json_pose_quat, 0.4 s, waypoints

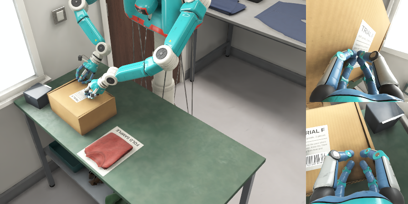R 488 -140 133, 72 -15 -68, -61 -60 -52, 22, tips 0 -18 123, 18 0 123, 0 17 123, -17 0 123. L 527 -11 132, 37 -64 -68, 85 -6 53, 5, tips 0 9 123, 9 0 124, 0 -9 123, -9 0 123. Base. Camera 1192 1290 1257, -50 -58 -64, -74 67 -3
{"right": {"position": [0.488, -0.140, 0.133], "rotation": [0.114, -0.807, 0.435, -0.383], "gripper": 0.022, "thumb": [0.000, -0.018, 0.123], "index": [0.018, 0.000, 0.123], "middle": [0.000, 0.017, 0.123], "ring": [-0.017, 0.000, 0.123]}, "left": {"position": [0.527, -0.011, 0.132], "rotation": [0.399, 0.728, 0.556, -0.050], "gripper": 0.005, "thumb": [0.000, 0.009, 0.123], "index": [0.009, 0.000, 0.124], "middle": [0.000, -0.009, 0.123], "ring": [-0.009, 0.000, 0.123]}, "base": [0.000, 0.000, 0.000]}

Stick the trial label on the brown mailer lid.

{"right": {"position": [0.488, -0.141, 0.129], "rotation": [0.114, -0.808, 0.435, -0.381], "gripper": 0.030, "thumb": [0.000, -0.017, 0.123], "index": [0.017, 0.000, 0.123], "middle": [0.000, 0.026, 0.126], "ring": [-0.027, 0.000, 0.126]}, "left": {"position": [0.506, -0.012, 0.129], "rotation": [0.397, 0.728, 0.557, -0.052], "gripper": 0.004, "thumb": [0.000, 0.010, 0.123], "index": [0.012, 0.000, 0.125]}}
